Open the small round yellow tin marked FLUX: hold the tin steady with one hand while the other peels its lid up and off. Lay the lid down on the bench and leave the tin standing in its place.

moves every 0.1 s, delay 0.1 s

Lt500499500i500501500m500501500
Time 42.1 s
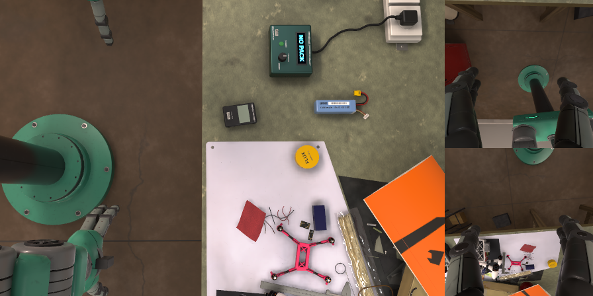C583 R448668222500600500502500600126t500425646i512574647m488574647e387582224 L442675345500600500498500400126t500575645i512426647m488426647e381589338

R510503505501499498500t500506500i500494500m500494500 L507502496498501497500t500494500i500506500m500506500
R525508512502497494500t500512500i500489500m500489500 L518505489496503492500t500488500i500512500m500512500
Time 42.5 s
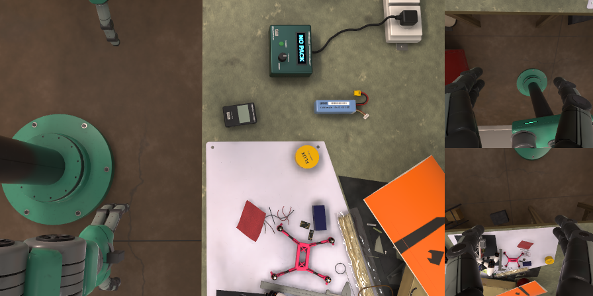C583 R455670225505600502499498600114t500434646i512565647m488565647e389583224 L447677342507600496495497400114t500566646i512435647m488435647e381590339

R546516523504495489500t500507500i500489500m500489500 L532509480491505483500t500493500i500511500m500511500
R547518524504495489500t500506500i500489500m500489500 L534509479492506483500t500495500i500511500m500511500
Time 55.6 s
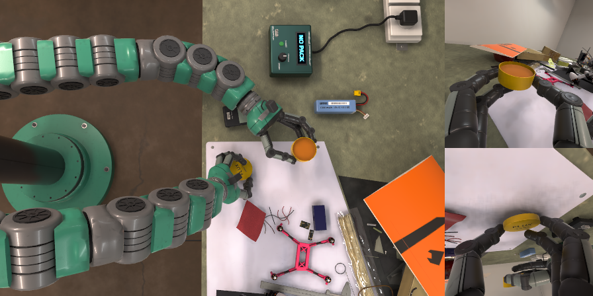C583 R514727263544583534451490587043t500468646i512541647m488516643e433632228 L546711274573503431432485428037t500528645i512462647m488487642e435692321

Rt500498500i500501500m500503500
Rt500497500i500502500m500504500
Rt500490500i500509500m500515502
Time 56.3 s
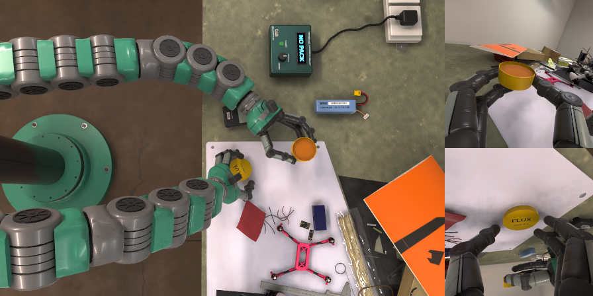C583 R514727263544583534451490587066t500459646i512549647m488535646e433632228 L546711274573503431432485428037t500528645i512462647m488487642e435692321

R501487500i500498500m500504500
R502477501i500497500
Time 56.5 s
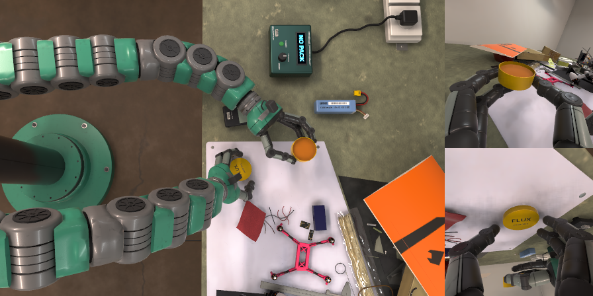C583 R514726263544583534451490587068t500458646i512547647m488539647e433632228 L546711274573503431432485428037t500528645i512462647m488487642e435692321

R503469501501500499500i500496500
R505463501i500496500
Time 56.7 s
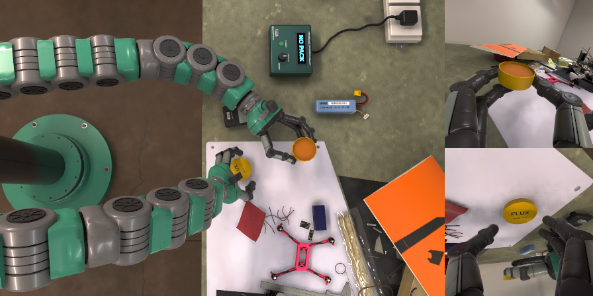C583 R514722263544583534451490586070t500457646i512546647m488541647e432629228 L546711274573503431432485428037t500528645i512462647m488487642e435692321

R506459501501501499500
R508458503501501499500
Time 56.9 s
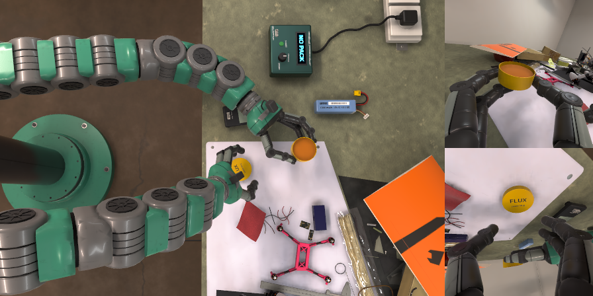C583 R515715263545582535451490587069t500456646i512544647m488541647e430625228 L546711274573503431432485428037t500528645i512462647m488487642e435692321

R511460504501501498500
R516468506502501497500
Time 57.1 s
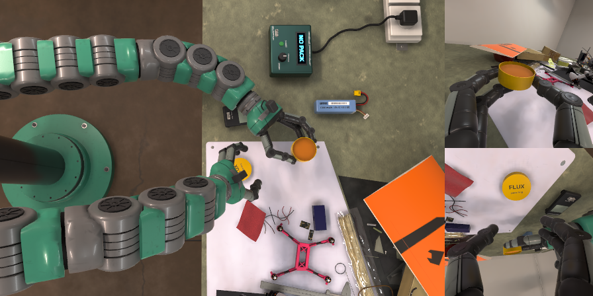C583 R517706264546582535452490587069t500456646i512543647m488541647e429621229 L546711274573503431432485428037t500528645i512462647m488487642e435692321

R524477507503501496500
R533486509504502495500
